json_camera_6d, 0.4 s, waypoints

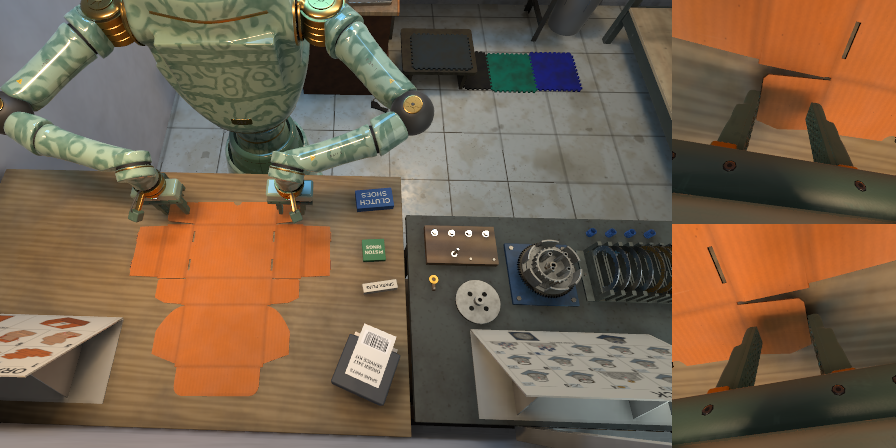R -426 -38 1067, 8 42 90, -100 3 8, 46. L -117 -38 1063, -6 41 91, -100 -3 -5, 46. Base. Camera 984, -1 -41 -91
{"right": {"position": [-0.426, -0.038, 1.067], "rotation": [-0.009, 0.908, -0.419, -0.997, 0.026, 0.077], "gripper": 0.046}, "left": {"position": [-0.117, -0.038, 1.063], "rotation": [-0.006, 0.913, -0.408, -0.998, -0.029, -0.051], "gripper": 0.046}, "base": [0.000, 0.000, 0.000]}

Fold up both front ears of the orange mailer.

{"right": {"position": [-0.409, -0.050, 1.041], "rotation": [-0.008, 0.911, -0.413, -0.994, 0.037, 0.101], "gripper": 0.045}, "left": {"position": [-0.134, -0.050, 1.037], "rotation": [-0.006, 0.913, -0.408, -0.997, -0.037, -0.068], "gripper": 0.045}, "base": [0.000, 0.000, 0.000]}
